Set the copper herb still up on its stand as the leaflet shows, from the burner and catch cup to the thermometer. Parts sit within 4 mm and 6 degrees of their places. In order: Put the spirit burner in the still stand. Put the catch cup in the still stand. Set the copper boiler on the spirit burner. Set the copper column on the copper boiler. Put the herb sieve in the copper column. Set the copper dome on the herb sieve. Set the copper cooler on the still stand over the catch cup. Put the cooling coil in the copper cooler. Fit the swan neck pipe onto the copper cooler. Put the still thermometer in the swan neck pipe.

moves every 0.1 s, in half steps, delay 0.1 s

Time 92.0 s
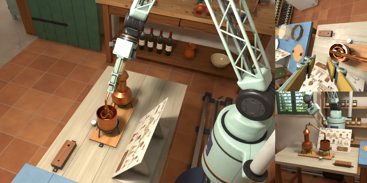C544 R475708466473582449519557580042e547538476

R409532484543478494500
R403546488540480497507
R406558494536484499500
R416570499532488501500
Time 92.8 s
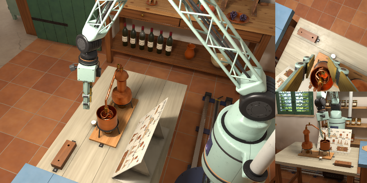C544 R441734464490599487500514599049e517552453

R482608525514502497500
R496610528512504495500
R505608533510504495500
R515608535508506495500
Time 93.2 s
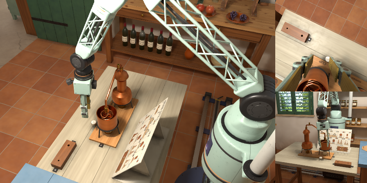C544 R437756469495600495501505600058e502569454

R523604536508508495500
R526590530506508495500
R522572524504506496500
R517550517504504498500
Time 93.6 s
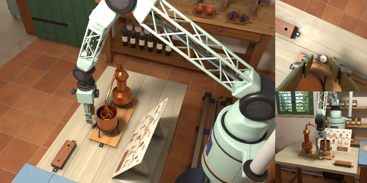C544 R440776476499600498506502600058e492585459

R509532509
R504518502
hold
hold
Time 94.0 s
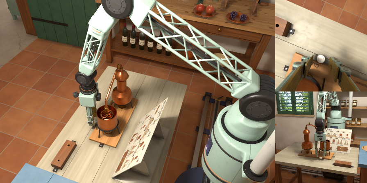C544 R442782478500600500507500600058e490591462

hold
R500514498
R500526498
R500530500
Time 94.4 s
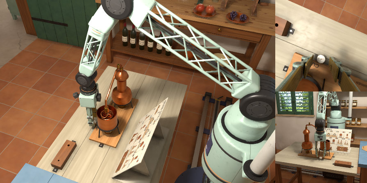C544 R442784478500600500507500600058e489591461

R500524500
R500512500500500500500
hold
hold
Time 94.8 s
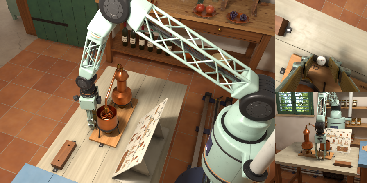C544 R442788478500600500507500600058e487596462

R500500500500500500463
R500502500
hold
hold
hold
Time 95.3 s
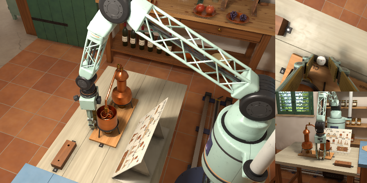C544 R442788478500600500507500600046e487596462

hold
hold
hold
R500490500
R500478502
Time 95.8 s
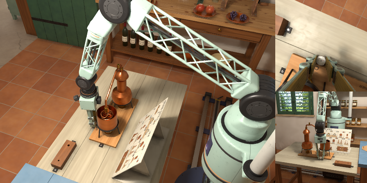C544 R442788478500600500507500600032e487596462

R501454510500504500500
R502434524500508500500
R502416542500512498500
R503410556498514498500
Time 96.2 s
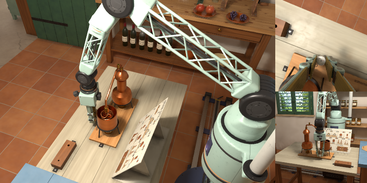C544 R442779480499600500510500599032e491589462

R505408565498516498500
R504408567500516498500
R506408569500514498500
R509408565500514498500
